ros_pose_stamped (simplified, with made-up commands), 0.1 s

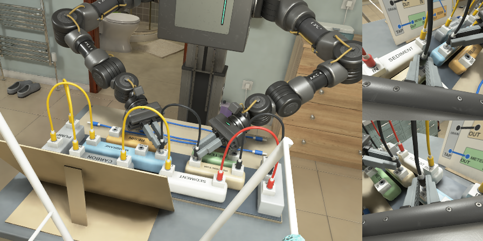R 653 9 108, 55 72 -41, 79 -61 0, 14. L 648 123 106, 60 -66 -46, -74 -67 -1, 14. Base. Camera 1370 210 648, -83 -17 -53, -25 96 9
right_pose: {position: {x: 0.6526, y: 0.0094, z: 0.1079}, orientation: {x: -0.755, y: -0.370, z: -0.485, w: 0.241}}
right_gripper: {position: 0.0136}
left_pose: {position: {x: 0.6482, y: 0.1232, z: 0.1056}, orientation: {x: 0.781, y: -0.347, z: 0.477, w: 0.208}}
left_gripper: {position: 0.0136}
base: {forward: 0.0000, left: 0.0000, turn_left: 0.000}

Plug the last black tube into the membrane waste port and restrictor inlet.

right_pose: {position: {x: 0.6522, y: 0.0106, z: 0.1042}, orientation: {x: -0.756, y: -0.371, z: -0.483, w: 0.241}}
right_gripper: {position: 0.0000}
left_pose: {position: {x: 0.6485, y: 0.1232, z: 0.1028}, orientation: {x: 0.782, y: -0.347, z: 0.475, w: 0.208}}
left_gripper: {position: 0.0000}
